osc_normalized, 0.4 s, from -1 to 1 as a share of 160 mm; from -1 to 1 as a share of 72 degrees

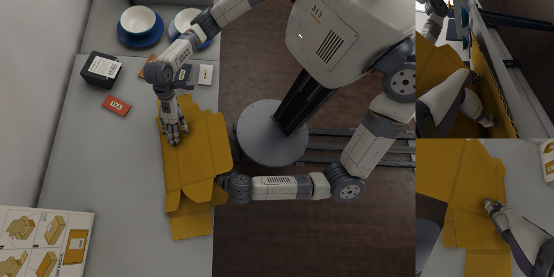R 512 -136 850, -44 1 -90, 67 67 -32, 34, tips 58 103 74, 22 147 92, 2 157 97, -18 145 98, -40 121 87. L 577 48 790, 63 -32 -70, 41 91 -5, 96, tips 10 10 122, 17 -108 123, 4 -106 125, -13 -107 122, -28 -104 102. Base. Camera 661 229 1728, -19 -26 -95, -83 55 1

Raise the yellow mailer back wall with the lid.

[-0.013, 0.006, -0.009, -0.012, 0.000, 0.001, 0.59, 0.000, 0.000, 0.000, 0.000, -0.001, 0.002, 0.011, -0.006, 0.017, 0.000, 0.000, 0.000, 0.000, 0.000, 0.000, -0.001, 0.002, 0.002, -0.001, -0.002, 0.003, -1.00, 0.027, 0.005, -0.006, 0.016, 0.012, 0.005, 0.000, 0.000, 0.000, 0.000, 0.000, 0.000, 0.000, 0.000, 0.000, 0.000, 0.000, 0.000]
